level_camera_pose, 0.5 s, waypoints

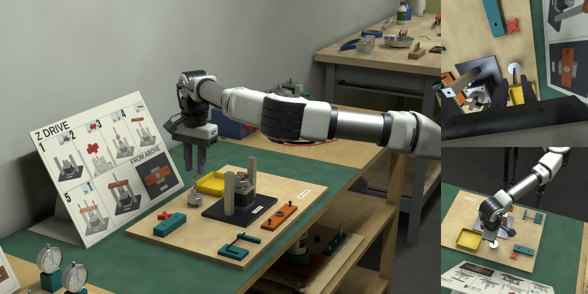R -65 639 1558, -1 100 1, -86 -1 50, 26. Base. Camera 761, 0 35 94, 100 0 0
R484660640499600501414499550026 B500500500

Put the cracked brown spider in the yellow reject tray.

R494644638500600501414499550043
